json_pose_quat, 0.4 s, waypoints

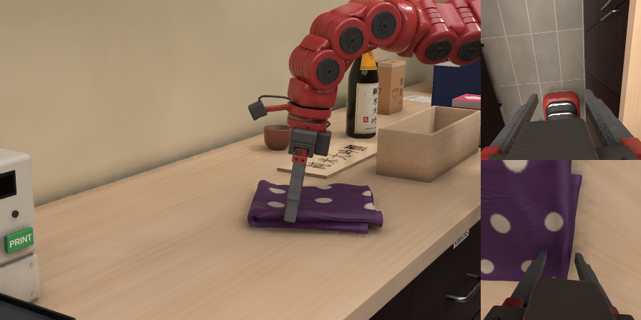R 538 -514 32, 6 -12 -99, 91 41 0, 49. L 659 -49 202, 0 0 -100, 0 -100 0, 80. Camera 1584 57 407, -82 -52 -24, -54 84 1
{"right": {"position": [0.538, -0.514, 0.032], "rotation": [0.057, 0.541, 0.838, -0.035], "gripper": 0.049}, "left": {"position": [0.659, -0.049, 0.202], "rotation": [0.002, -1.000, 0.000, 0.001], "gripper": 0.080}}

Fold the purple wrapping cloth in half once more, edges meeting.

{"right": {"position": [0.538, -0.515, 0.033], "rotation": [0.059, 0.541, 0.838, -0.036], "gripper": 0.015}, "left": {"rotation": [0.001, -1.000, 0.000, 0.001]}}
